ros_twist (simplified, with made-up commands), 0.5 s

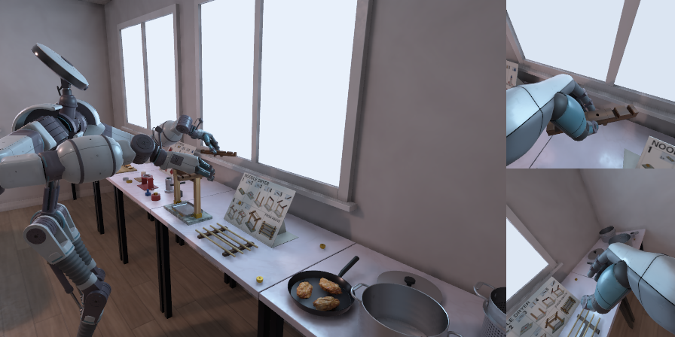R 615 -436 1237, 59 58 -57, 70 -71 0, 46, tips 21 25 153, 29 91 155, 5 91 155. L 761 281 1171, 52 -27 -81, -46 -89 0, 22, tips 22 -38 153, 30 -80 154, 6 -80 154. Base. Camera 497 -1642 1577, 25 93 -26, 97 -25 3

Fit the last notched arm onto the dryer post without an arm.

right_twist: {linear: {x: 0.000, y: 0.000, z: 0.000}, angular: {x: 0.00, y: 0.00, z: 0.00}}
right_gripper: {position: 0.047}
right_thumb: {thumb_x: 0.000, thumb_y: 0.000, thumb_z: 0.000}
right_index: {index_x: 0.000, index_y: 0.000, index_z: 0.000}
right_middle: {middle_x: 0.000, middle_y: 0.000, middle_z: 0.000}
left_twist: {linear: {x: 0.000, y: 0.000, z: 0.000}, angular: {x: 0.00, y: 0.00, z: 0.00}}
left_gripper: {position: 0.007}
left_thumb: {thumb_x: 0.000, thumb_y: 0.000, thumb_z: 0.000}
left_index: {index_x: 0.000, index_y: 0.000, index_z: 0.000}
left_middle: {middle_x: 0.000, middle_y: 0.000, middle_z: 0.000}
cmd_vel: {linear: {x: 0.028, y: -0.153}, angular: {z: 0.302}}
